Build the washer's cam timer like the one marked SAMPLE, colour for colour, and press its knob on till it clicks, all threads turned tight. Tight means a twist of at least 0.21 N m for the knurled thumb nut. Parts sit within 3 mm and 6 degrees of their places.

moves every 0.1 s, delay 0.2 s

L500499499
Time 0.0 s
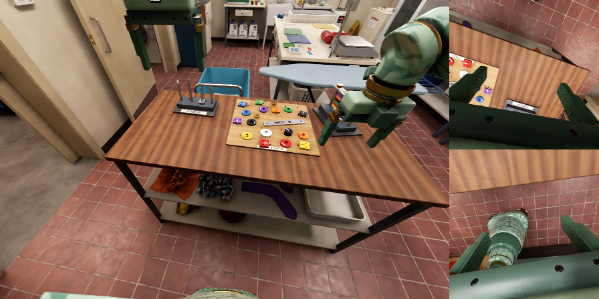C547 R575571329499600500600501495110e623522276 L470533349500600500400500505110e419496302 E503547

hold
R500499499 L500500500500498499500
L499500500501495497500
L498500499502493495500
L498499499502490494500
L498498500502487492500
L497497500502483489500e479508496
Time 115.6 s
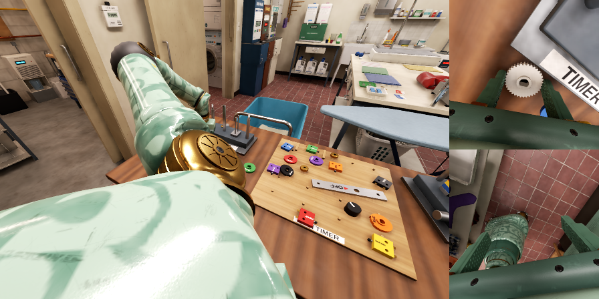C538 R598574172500600501512501401110e558525113 L474612408500600500599500489056e449516354 E583538

L502442501500507500500
L503435502500510499500
L506434504499512499500e502475488
L516438511499515500500e512481497
L527447518500516500500
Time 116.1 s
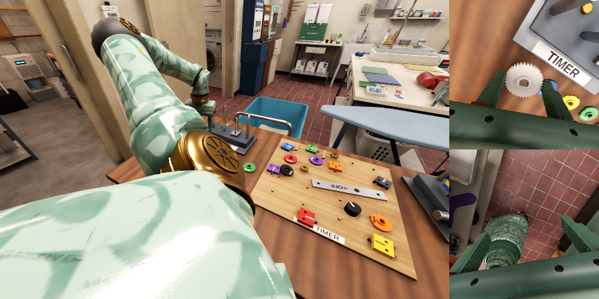C538 R598573172500600500512501401110e557525113 L474588409500600501598500480056e447505348 E583538

L540467527500516500500
L547486533500515500500
L541499529500511500500
L528503520500507499500
L514502509
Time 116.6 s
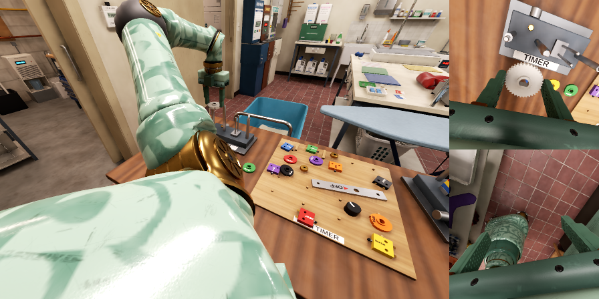C538 R598574172500600501512501401110e557525113 L490566419499600500589501454056e461501354 E583538

hold
hold
hold
L500503501
L500507501
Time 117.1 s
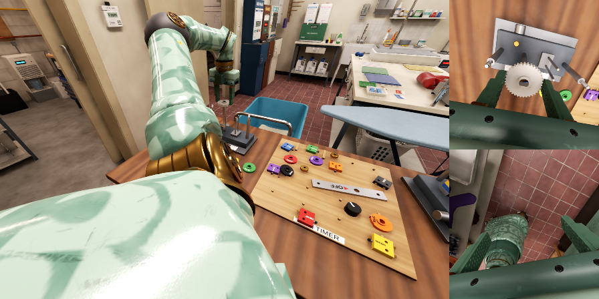C538 R598573172500600501512501401110e558525113 L498566425500600501586500449056e468504359 E583538

L500510501
L500513500502500500500
L499517501508500497500
L499521501513500492500
L499524500517500489500
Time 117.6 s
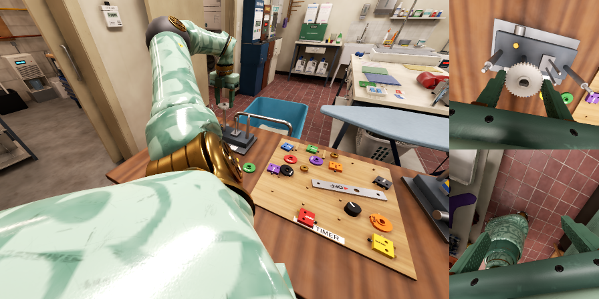C538 R598573172499600501512501401110e557525113 L498571425500600501586500449056e468506359 E583538

L500527500518500489500
L500529501518501489500e467512487
L500530501516501490500e474515490
L500533500510500493500e487515498
L500535500e499514505
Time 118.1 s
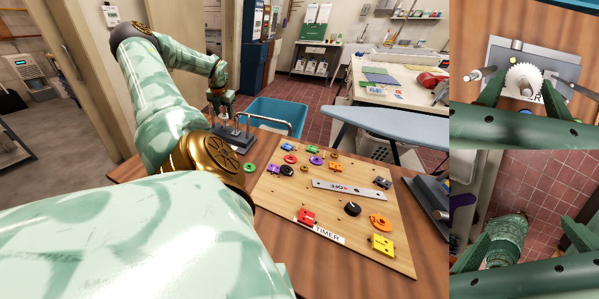C538 R598574172499600501512501401110e557525113 L498584425516594530586501449056e451509353 E583538

L500528500
L500518500
L500508500
hold
hold
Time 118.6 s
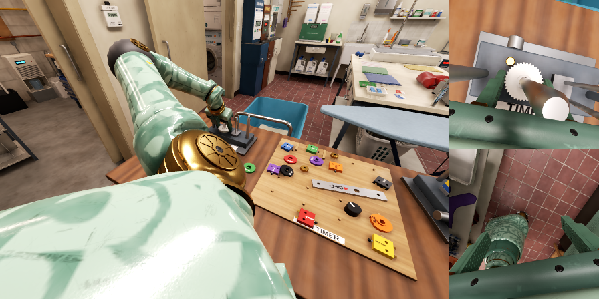C538 R598574172499600501512501401110e557525113 L498599425522590538586500449056e448515353 E583538

hold
hold
L500499500500500500510
L500499500500500500509
hold
hold
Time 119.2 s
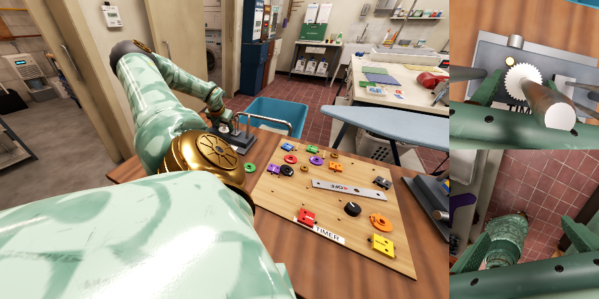C538 R598574172500600501512501401110e558525113 L498600425522590538586500449066e449516354 E583538

L499498499
L499491500
L500481500
L500465499498500501500
L499451500495500504500
L498444501486500510500
L498444498477500514500
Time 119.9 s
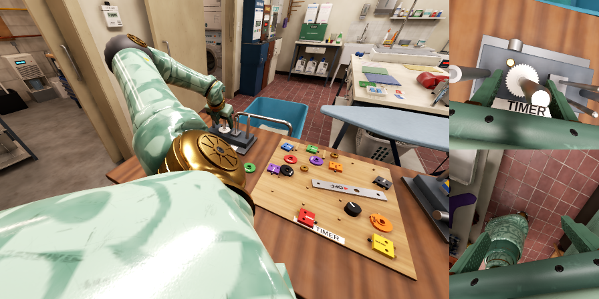C538 R598574172500600500512501401110e558525113 L498592425522590537586500449065e448512352 E583538

L498450487475500514500
L496459474479500511497e527481502
L490476459488500506500e496480486
L485495448495500502500e472481473
L483517448e465489473
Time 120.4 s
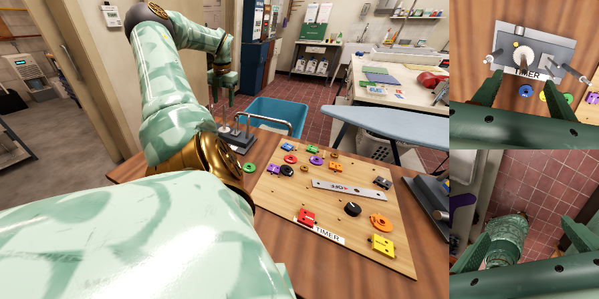C538 R598574172499600500512500401110e557525113 L496565420502600505586501449062e462500354 E583538

L486534456e470500481
L491549470e480511494
L495556481e490518505
L497558487e496521511
L497554490e500521513
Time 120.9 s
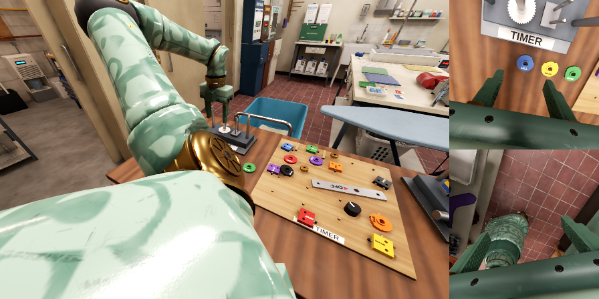C538 R598574172499600501512501401110e558525113 L490576398500600501586500449062e448497344 E583538

L497541492e501516510
L498526495e501511507
L499512498
hold
hold
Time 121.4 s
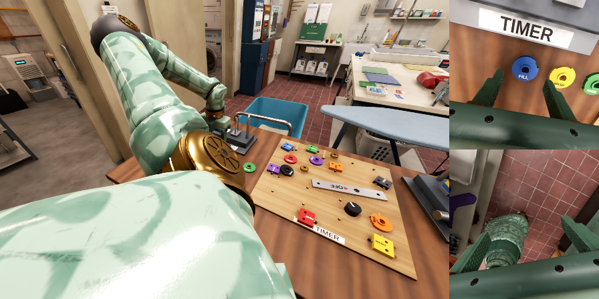C538 R598573172500600501512501401110e557525113 L489600393500600500586500449062e447506349 E583538

hold
L500504499499499501500
L501510498499497501500
L501519499
L501524499500498500500
L501521499
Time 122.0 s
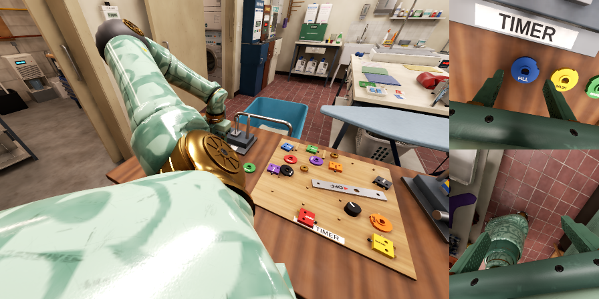C538 R598574172500600501512501401110e558525113 L489603392500600500587500451062e449507350 E583538

L500514500
L499507500
hold
L500500500
L500500500500500500485
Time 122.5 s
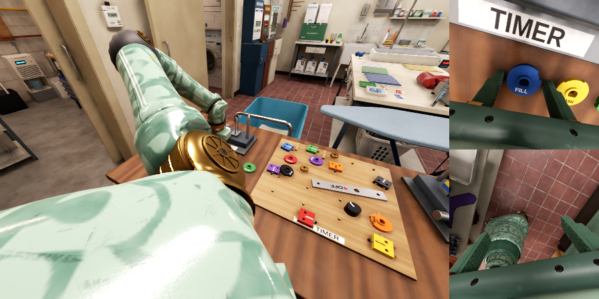C538 R598574172500600501512501401110e557525113 L489612392500600499588500452062e451511353 E583538

L500500500
hold
hold
L500498500
L500491500
L500482501
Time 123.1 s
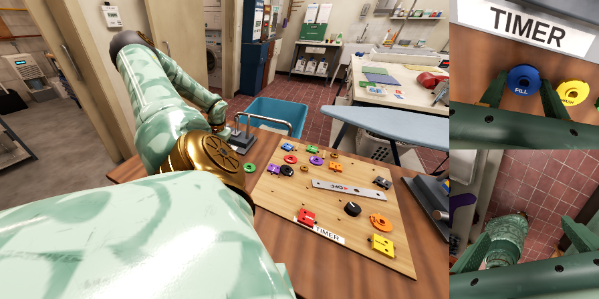C538 R598574172500600501512501401110e558525113 L490612392500600499588500452051e451511353 E583538

L500466502e492487489
L501453504e492482486
L502445508e495479485
L503443511500501500500e500480488
L504443515
